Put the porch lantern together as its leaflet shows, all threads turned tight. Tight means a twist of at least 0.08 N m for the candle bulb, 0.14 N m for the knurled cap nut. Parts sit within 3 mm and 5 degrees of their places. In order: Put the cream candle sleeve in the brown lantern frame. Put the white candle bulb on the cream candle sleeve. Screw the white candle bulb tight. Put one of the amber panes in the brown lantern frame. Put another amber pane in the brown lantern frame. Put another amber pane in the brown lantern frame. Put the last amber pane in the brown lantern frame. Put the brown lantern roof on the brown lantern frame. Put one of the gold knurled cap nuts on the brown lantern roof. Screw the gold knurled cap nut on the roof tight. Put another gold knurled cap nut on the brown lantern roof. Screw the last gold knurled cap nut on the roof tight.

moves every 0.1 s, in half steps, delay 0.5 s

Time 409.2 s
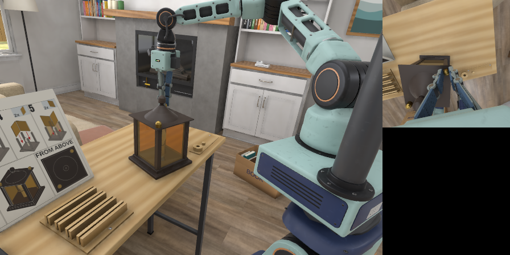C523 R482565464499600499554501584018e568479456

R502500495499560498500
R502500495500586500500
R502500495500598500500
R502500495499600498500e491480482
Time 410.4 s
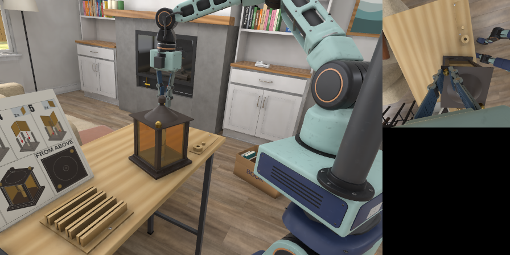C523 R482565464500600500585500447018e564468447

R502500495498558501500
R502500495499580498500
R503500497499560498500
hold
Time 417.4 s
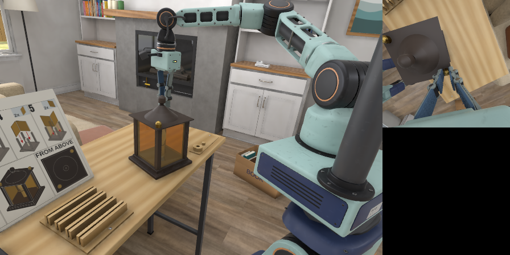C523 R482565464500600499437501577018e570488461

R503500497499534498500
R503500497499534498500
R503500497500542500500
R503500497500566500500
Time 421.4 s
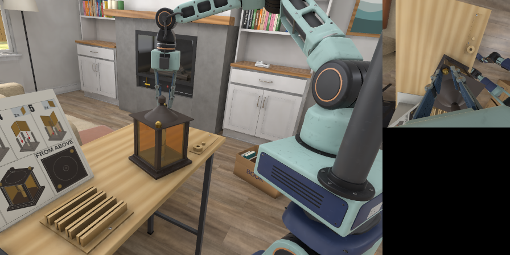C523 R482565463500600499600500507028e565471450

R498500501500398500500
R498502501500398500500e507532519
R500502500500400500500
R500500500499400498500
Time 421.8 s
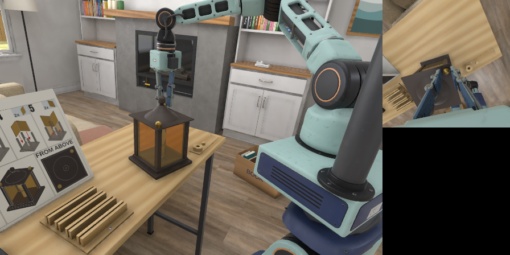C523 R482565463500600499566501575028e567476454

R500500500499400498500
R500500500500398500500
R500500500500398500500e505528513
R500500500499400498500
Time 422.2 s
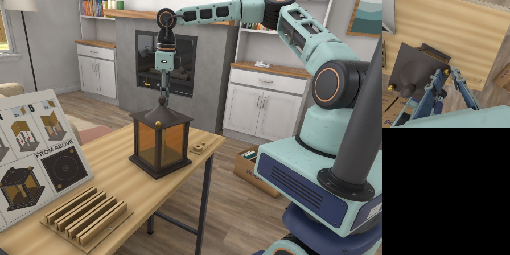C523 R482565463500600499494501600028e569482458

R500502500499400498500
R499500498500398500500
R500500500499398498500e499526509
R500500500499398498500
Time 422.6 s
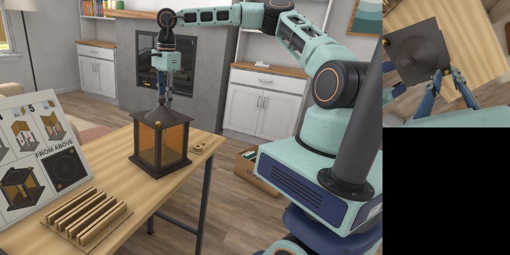C523 R482565464500600500426500567028e570487461

R499502498499398498500
R500500500500398500500
R500500500500410500500e500520506
R500500500500450500500
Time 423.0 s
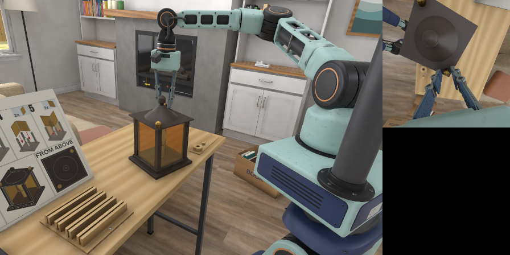C523 R482565463500600500400500496028e570492463

R500500500500484500500
hold
R500500500499502498472
hold
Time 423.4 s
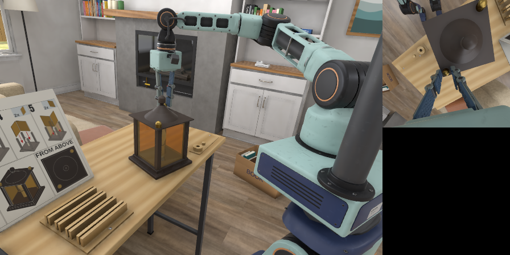C523 R482565463500600499431500428028e570497464

R498500501500500500500
R499500498
hold
hold
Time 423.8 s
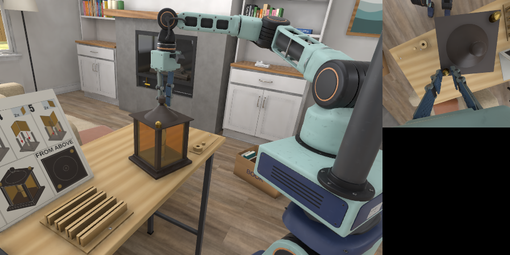C523 R482565463500600499442499419028e571499465

R499500498500514500500
R499500498500554500500
R499500498501590502500
R499500498501604502500e500484496
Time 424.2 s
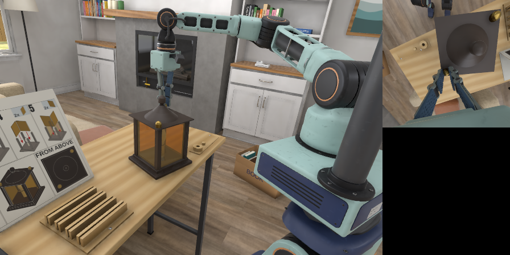C523 R482565464500600499442500419018e570499465

R500500500501606502500
R500500500500606500500
R500500500501608502500
R502500499501606502500
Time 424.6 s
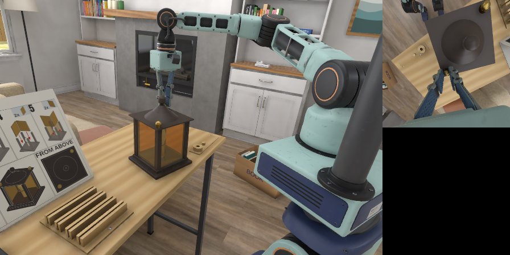C523 R482565464501600499422500438017e570497464

R502500499500606500500e499482492
R502500499500604500500
R502500499500606500500
R504500499502606499500
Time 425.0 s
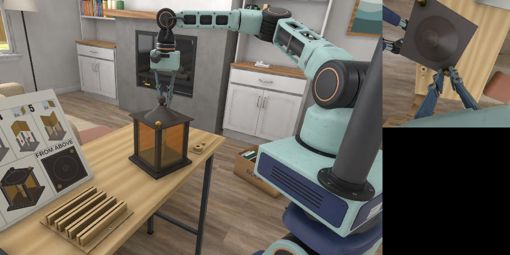C523 R482565463500600499401501514017e570493463

R504500499502606499500e498476488
R504500499502606499500
R504500499500606500500
R503500497500606500500
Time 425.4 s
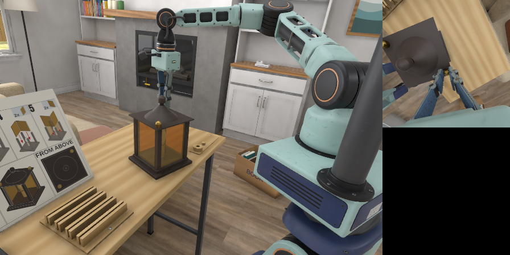C523 R482565464500600499442501582017e570488461

R503500497500592500500
R503500497499550498500
R503500497499516498500
hold
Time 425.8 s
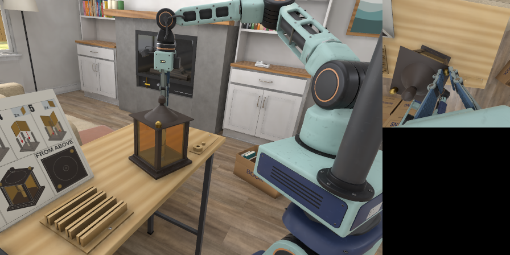C523 R481565464500600499521501598017e569482458

hold
R503500497499510498500
R503500497499522498500
R503500497500528500500
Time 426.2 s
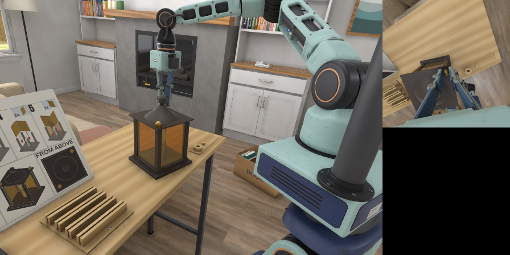C523 R481565464500600499567501574017e568477455

R503500497500528500500
R503500497499528498500e497498499
R503500497499528498500
R503500497499528498500
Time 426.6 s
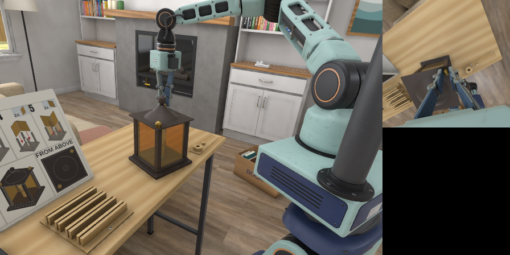C523 R481565464500600499572501569017e568477455

R503500497499526498500
R503500497499520498500
R502500495499514498500
R502500495500510500500
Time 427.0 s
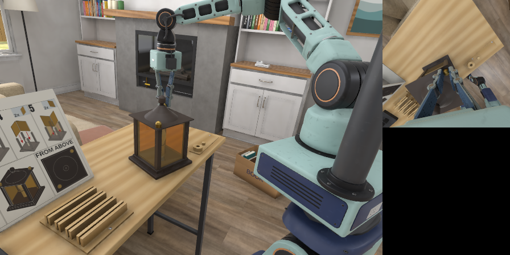C523 R482565464500600499586501552017e567475454

R502500495500510500500
R503500497499510498500
R503500497497508499500
R503500497497508499500
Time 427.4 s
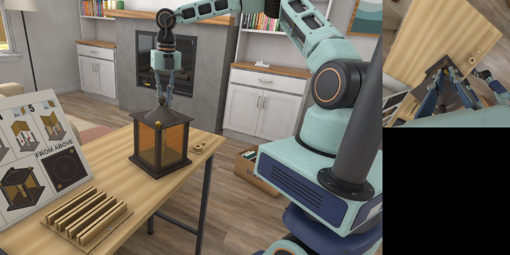C523 R482565464500600499593500536017e567474453

R500500500500500500500
hold
hold
hold
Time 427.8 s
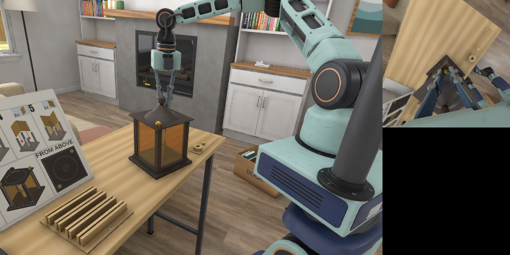C523 R482565464500600500596500529017e566473452

R500500500500498500500
hold
R500500500500506500500
R500500500500514500500
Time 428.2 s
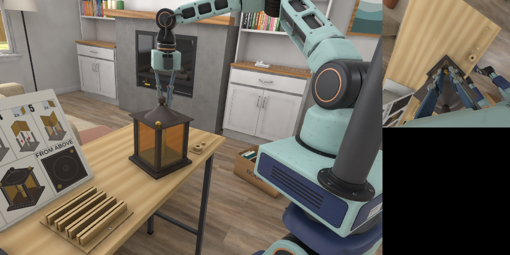C523 R482565464500600500596500528017e566473452

R500500500500518500500
R500500500500520500500
R500500500500522500500
R500500500500520500500
R500500500500514500500
hold
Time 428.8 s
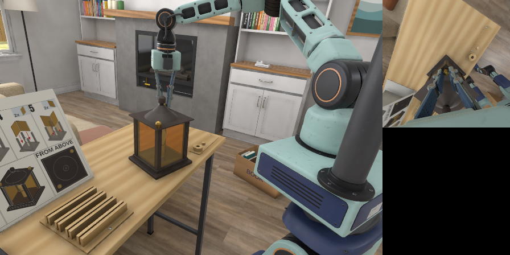C523 R482565464500600500597500524017e566473452

hold
R500500500500502500516
hold
hold
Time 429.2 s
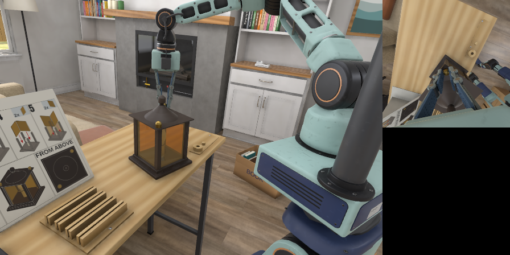C523 R482565464500600500600500510018e566472451

hold
R500498500
R500486500
R500470500
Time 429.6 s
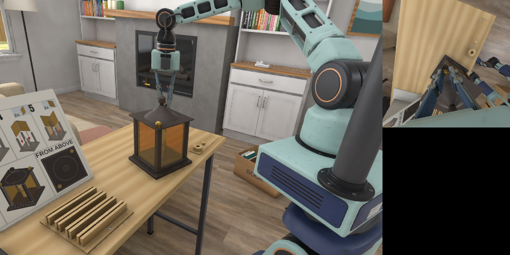C523 R482565464500600500600500507019e566472451

R503454497503498501500
R505444492504494500509
R511440479510482503500
R519444465519472506517
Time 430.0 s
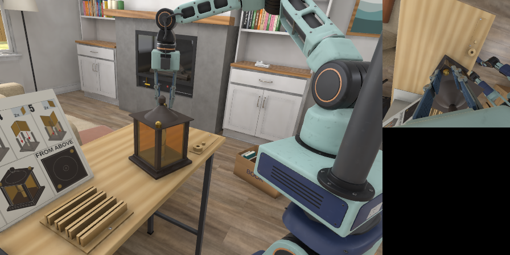C523 R482565464500600500600500507034e566472451

R528448454524466506500e553438453
R530450448524462506508e558440449
R529452451524460508500e561440441
R530448448525460510503e569442432
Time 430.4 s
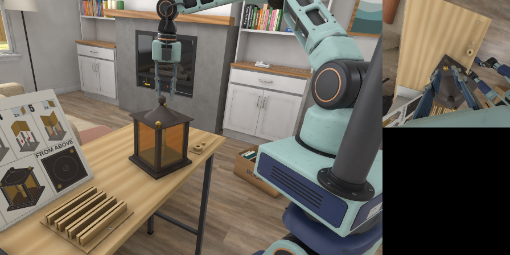C523 R482556463499600501600501509035e568467448

R530448444521462511500e575452432
R529450445519464512500e581468442
R529452447517466513500e586488466
R528452449515468512500
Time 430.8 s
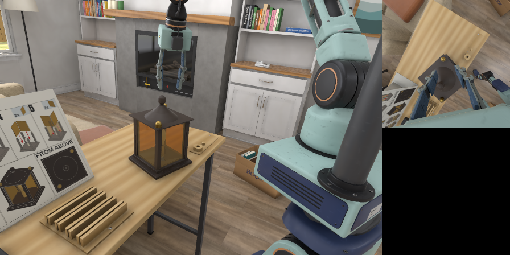C523 R487544454492598517594502533057e579454438

R523458458512472510500
R517470466510476509500
R511490477507486506500
R505510490503494503500
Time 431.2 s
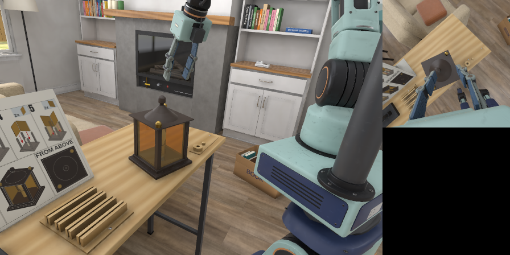C523 R494533442475592530580502560060e595443422

R500512496
hold
R500500500
hold
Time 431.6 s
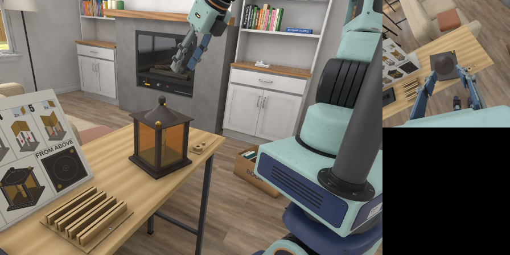C523 R500524432461586533565500576060e612445422

hold
hold
hold
hold
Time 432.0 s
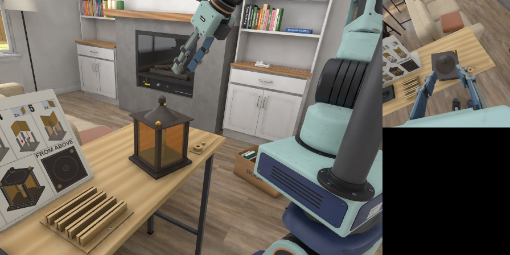C523 R500526430459585534563500578060e613446423

hold
hold
hold
hold
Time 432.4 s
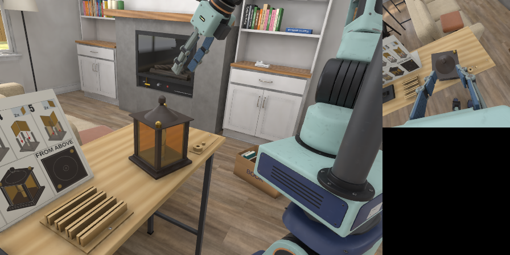C523 R500526430459585534563500578060e613446423

hold
hold
hold
hold
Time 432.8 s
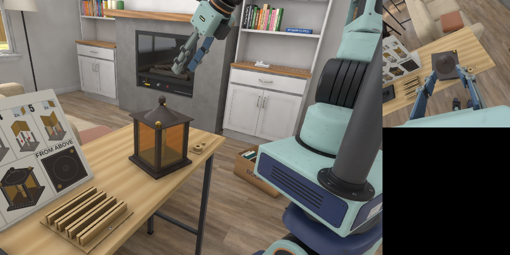C523 R500526430459585534563500578060e613446423

done
